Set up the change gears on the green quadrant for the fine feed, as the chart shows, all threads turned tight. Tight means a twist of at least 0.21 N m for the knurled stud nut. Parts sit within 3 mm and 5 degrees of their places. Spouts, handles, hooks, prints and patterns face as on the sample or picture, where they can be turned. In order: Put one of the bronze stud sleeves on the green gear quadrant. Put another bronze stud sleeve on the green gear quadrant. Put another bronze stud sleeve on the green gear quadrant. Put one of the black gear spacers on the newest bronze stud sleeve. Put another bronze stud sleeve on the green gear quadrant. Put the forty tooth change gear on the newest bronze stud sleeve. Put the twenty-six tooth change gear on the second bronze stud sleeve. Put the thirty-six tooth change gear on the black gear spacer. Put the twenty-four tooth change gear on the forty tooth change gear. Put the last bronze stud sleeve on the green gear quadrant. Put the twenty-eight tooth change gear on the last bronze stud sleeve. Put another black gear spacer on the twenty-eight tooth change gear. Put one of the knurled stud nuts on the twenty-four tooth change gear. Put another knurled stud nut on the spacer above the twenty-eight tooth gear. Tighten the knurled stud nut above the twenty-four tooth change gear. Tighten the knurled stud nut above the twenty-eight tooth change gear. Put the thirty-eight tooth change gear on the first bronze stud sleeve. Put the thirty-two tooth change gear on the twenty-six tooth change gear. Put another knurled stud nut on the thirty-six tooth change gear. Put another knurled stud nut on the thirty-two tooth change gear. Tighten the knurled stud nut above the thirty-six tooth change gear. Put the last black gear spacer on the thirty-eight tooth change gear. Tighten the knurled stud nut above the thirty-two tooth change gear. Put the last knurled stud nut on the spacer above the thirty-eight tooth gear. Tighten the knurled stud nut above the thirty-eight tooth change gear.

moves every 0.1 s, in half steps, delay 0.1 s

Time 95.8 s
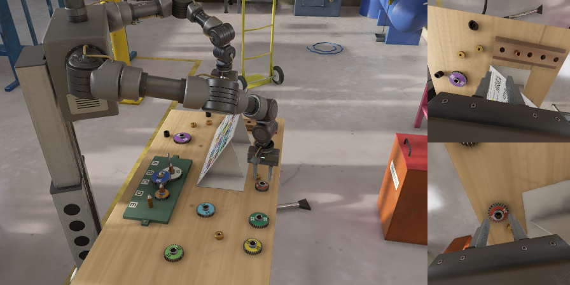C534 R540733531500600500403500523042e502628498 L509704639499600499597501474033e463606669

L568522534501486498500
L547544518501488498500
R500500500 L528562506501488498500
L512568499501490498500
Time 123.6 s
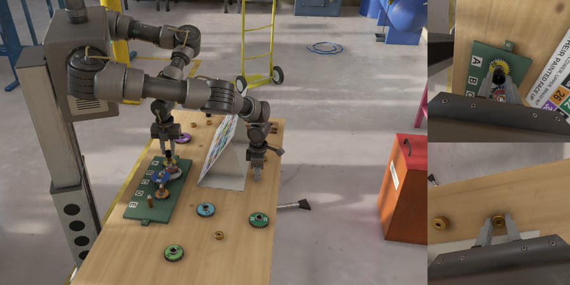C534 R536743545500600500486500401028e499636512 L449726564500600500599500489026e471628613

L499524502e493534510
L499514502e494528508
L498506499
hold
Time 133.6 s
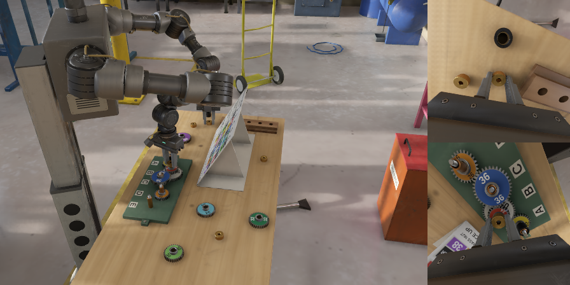C534 R453726547500600500417500555027e499632517 L488743648500600499600500493028e455631679

hold
R500500500500492500500
R500500500500454500500
R500500500500412500500
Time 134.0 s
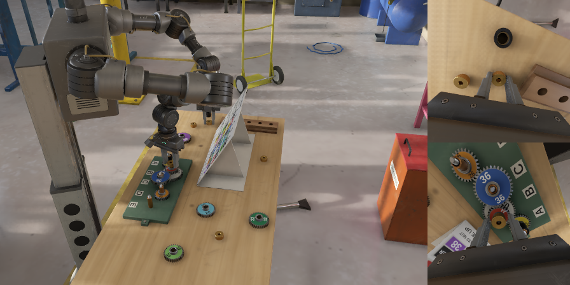C534 R453727547500600500413500549039e499632517 L488743648500600499600500493028e455631679

R500500500500392500500e500494504
R500498500500386500500
R500498500500390500500
R500500500500388500500
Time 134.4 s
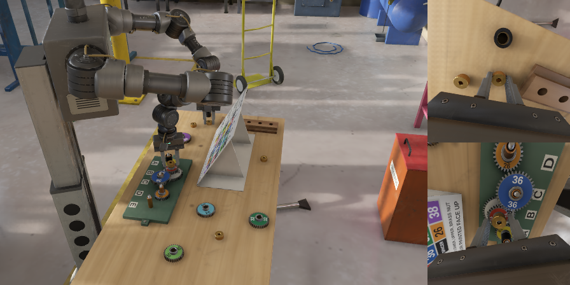C534 R453727547500600500404500472039e499632517 L488743648500600499600500493028e455631679

R500500500500388500500e500494504
R500500500500386500500
R500500500500390500500
R498500499500388500500e500494504
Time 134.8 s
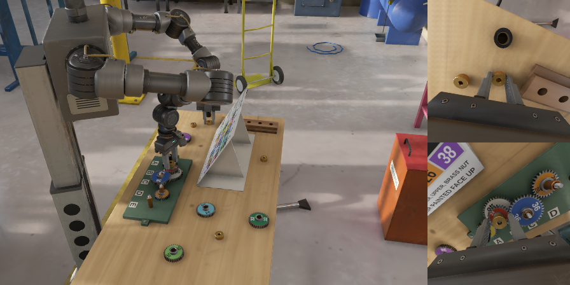C534 R453727547500600500456500410039e499631517 L488743648500600499600500493028e455631679

R498498499500388500500
R500498500500388500500
R500500500500386500500
R500500500500388500500e501492507
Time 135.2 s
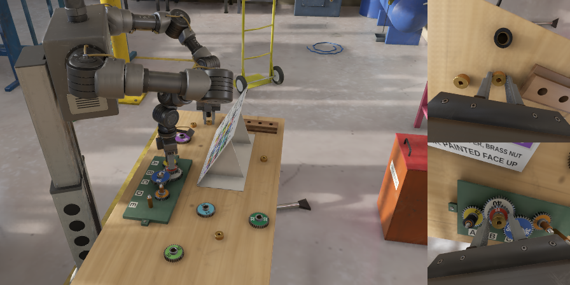C534 R453727547500600500537500407039e499630518 L488743648500600499600500493028e455631679

R500500500500388500500
R500500500500388500500
R500500500500388500500
R501500498500388500500
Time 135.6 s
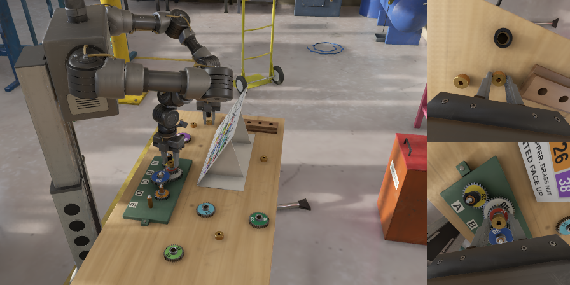C534 R453727547500600500594500465039e499629519 L488743648500600499600500493028e455631679

R501500498500386500500e501494503
R500500500500388500500
R499498502500388500500
R500498500500388500500e501494503
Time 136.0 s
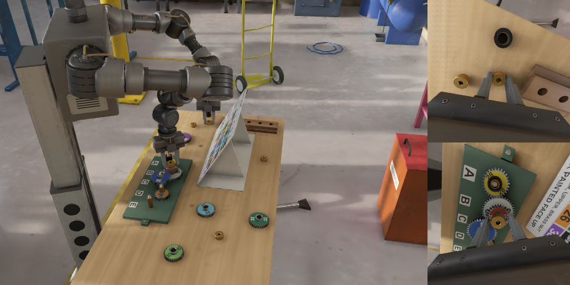C534 R453727547500600500589500546039e499628520 L488743648500600499600500493028e455631679

R500500500500388500500
R498500499500388500500
R498500499499388502500e501494503
R500500500499388502500
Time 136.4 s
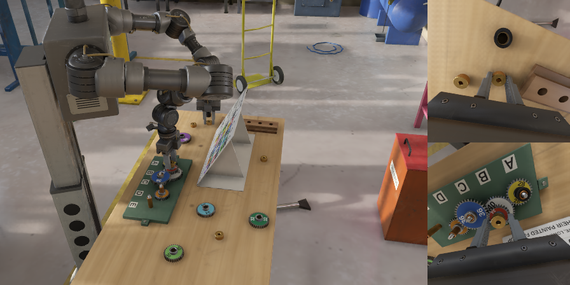C534 R453726547500600500514500599039e499627521 L488743648500600499600500493028e455631679

R500500500500390500500
R500500500500396500500
R500500500500434500500
R500500500500476500500e501496503
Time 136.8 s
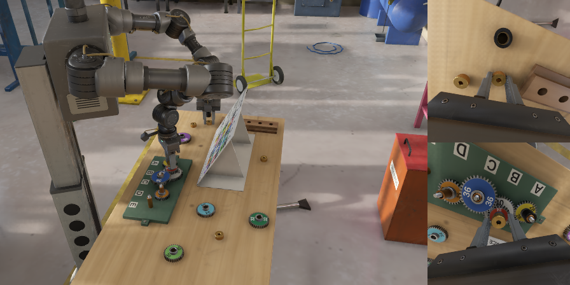C534 R453727547500600500450500587039e499627521 L488743648500600499600500493028e455631679

hold
hold
R500498500500500500461
hold
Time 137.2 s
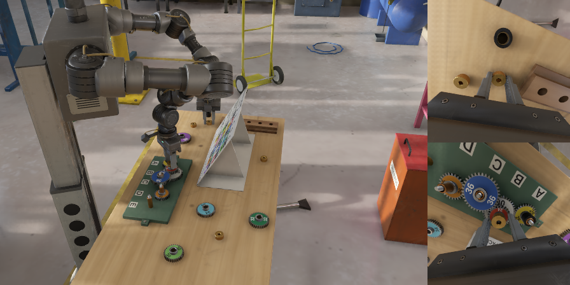C534 R453727547500600500447500585039e499626521 L488743648500600499600500493028e455631679

hold
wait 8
R501500498
hold
hold
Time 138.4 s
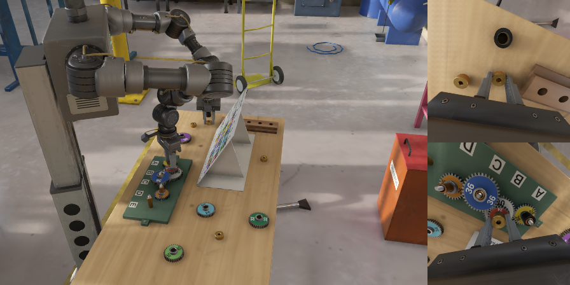C534 R453726547500600500446500584028e499626521 L488743648500600499600500493028e455631679

R501500498500548500500
R501500498500594500500
R501502498500612500500e501500498
R501502498500610500500
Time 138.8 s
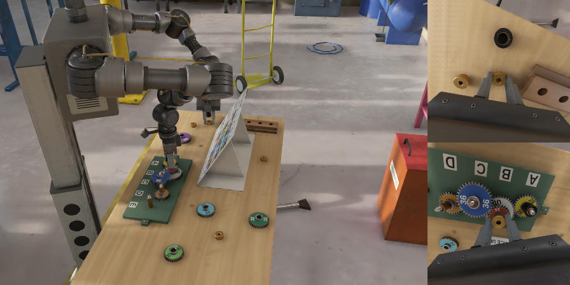C534 R453726547500600500488500599028e499627520 L488743648500600499600500493028e455631679

R501502498500612500500
R500502500500614500500
R500502500500612500500
R500502500500612500500e499500502
